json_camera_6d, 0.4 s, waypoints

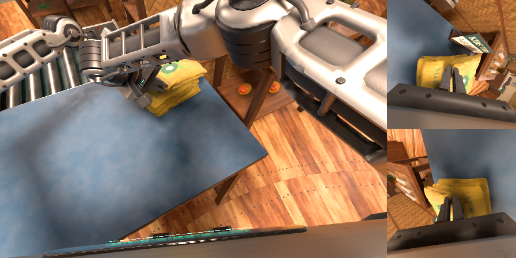R -95 -127 526, 42 2 91, -60 76 26, 7. L -202 -212 580, 42 2 91, 60 -76 -26, 7. Base. Head -5 57. Camera 478, 0 -54 -84
{"right": {"position": [-0.095, -0.127, 0.526], "rotation": [0.683, 0.651, -0.331, -0.595, 0.759, 0.264], "gripper": 0.007}, "left": {"position": [-0.202, -0.212, 0.580], "rotation": [-0.683, -0.652, 0.330, 0.598, -0.758, -0.259], "gripper": 0.007}, "base": [0.000, 0.000, 0.000], "head": [-0.088, 0.996]}

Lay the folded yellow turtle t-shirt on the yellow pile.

{"right": {"position": [-0.103, -0.115, 0.530], "rotation": [0.687, 0.645, -0.334, -0.601, 0.763, 0.237], "gripper": 0.007}, "left": {"position": [-0.211, -0.199, 0.583], "rotation": [-0.682, -0.651, 0.334, 0.608, -0.758, -0.237], "gripper": 0.007}, "base": [0.000, 0.000, 0.000], "head": [-0.087, 0.995]}
